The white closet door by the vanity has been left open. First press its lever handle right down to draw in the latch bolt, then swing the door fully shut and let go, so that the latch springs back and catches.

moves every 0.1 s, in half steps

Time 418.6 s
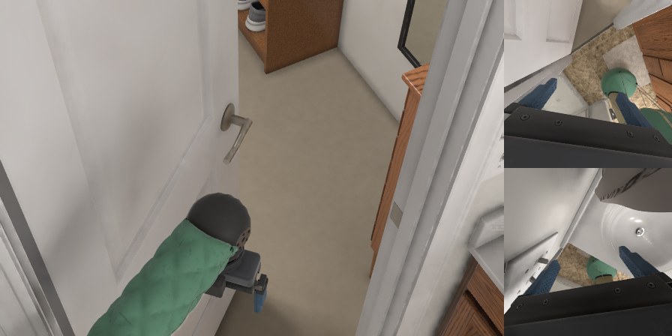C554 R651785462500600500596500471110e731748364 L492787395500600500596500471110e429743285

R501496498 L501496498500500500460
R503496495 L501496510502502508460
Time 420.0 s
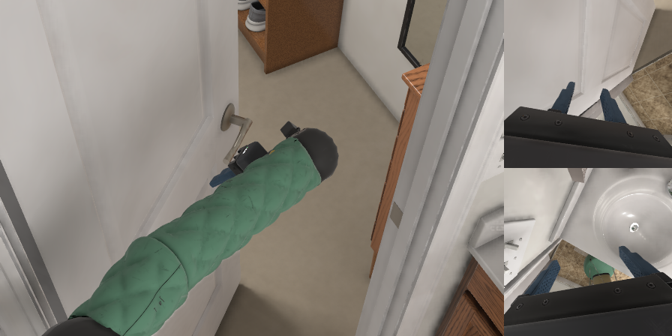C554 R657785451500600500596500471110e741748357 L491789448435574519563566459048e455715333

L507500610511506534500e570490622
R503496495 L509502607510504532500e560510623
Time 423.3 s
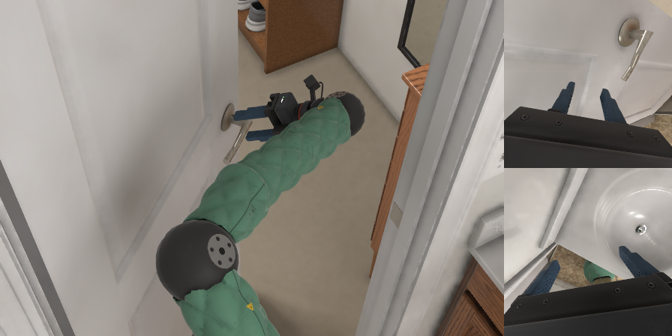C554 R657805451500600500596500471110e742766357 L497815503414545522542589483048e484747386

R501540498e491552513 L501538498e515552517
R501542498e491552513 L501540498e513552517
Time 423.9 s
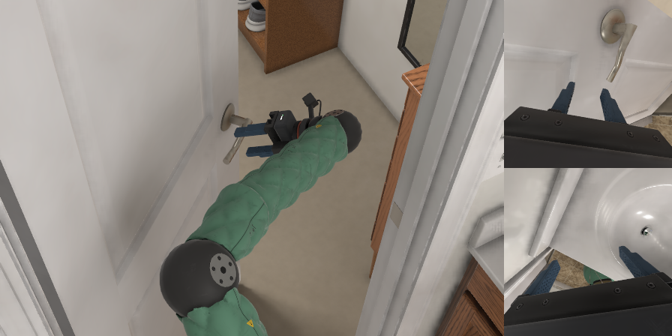C554 R657818451500600500596500471110e742779357 L497827503414545522542589483048e484761386

R501538498e490552511 L501538498e513550517
R501538498e490550511 L501536498e512550515
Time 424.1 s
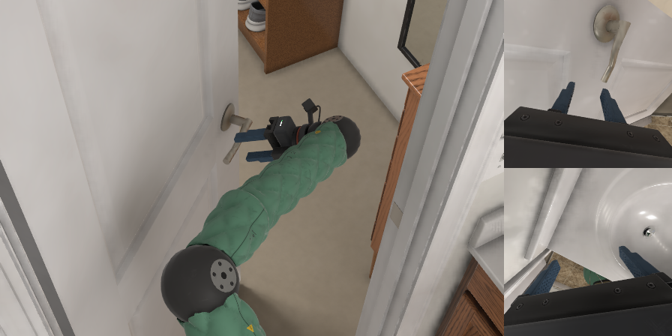C554 R657823451500600500596500471110e742784357 L497833503414545522542589483048e484765386

R501538498e492552510 L501536498e512552515
R501540498e492552510 L501538498e512552515
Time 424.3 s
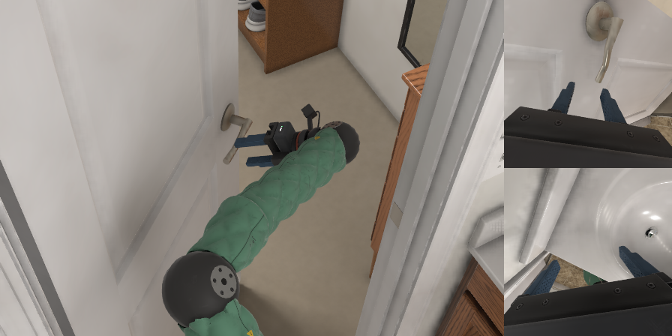C554 R657828451500600500596500471110e741788357 L497837503414545522542589483048e484770386

R501540498e492552510 L501538498e512550515
R501538498e492550510 L501536498e512550515
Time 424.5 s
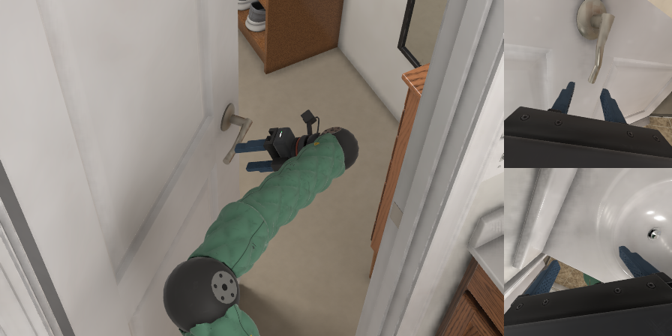C554 R657833451500600500596500471110e741793357 L497842503414545522542589483048e484774386

R501530498e490546511 L501528498e512546514
R501520496e490538509 L501518496e511540512
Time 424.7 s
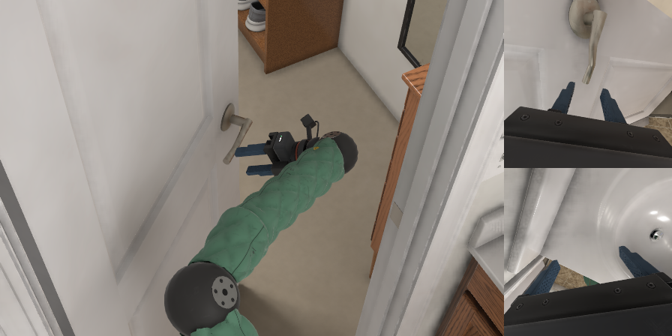C554 R657836451500600500596500471110e741797357 L497845503414545522542589483048e484778386

R501510496e490526509 L501508496e511528512
hold
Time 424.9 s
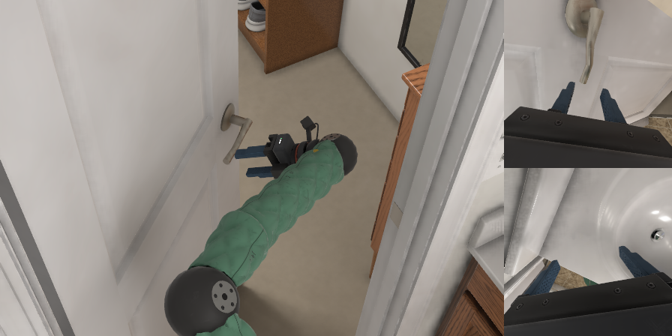C554 R657837451500600500596500471110e741799357 L497846503414545522542589483048e484781385

R501496498
hold
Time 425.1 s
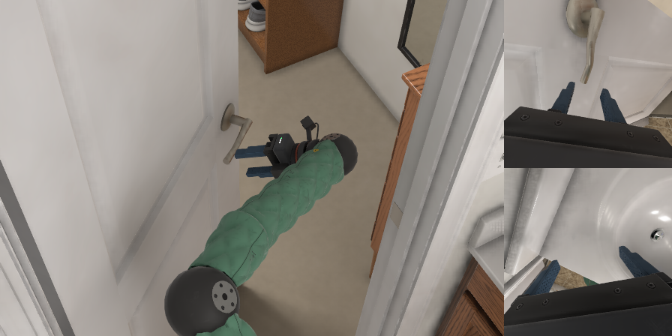C554 R657836451500600500596500471110e741799357 L497846503414545522542589483048e484780385

hold
L499498502
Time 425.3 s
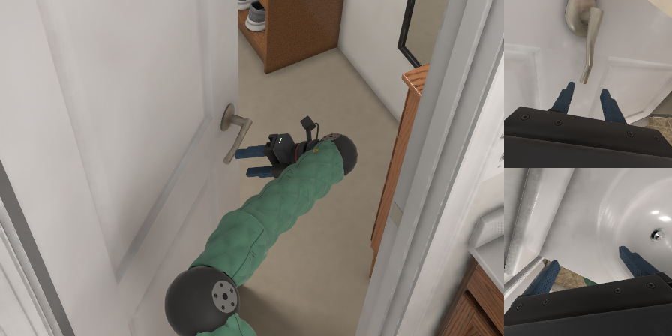C554 R657837451500600500596500471110e741799357 L497846503414545522542589483048e484781386

L486502518500500502500
L472506536501500504500
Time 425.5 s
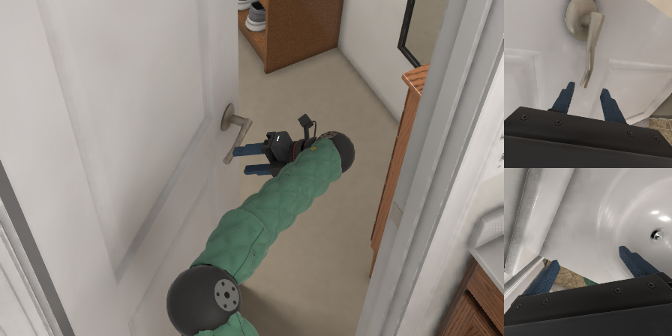C554 R658836451500600500596500471110e741799357 L495847506413544522541589483048e485781387

L466512538501500504500
L466512529503500503500
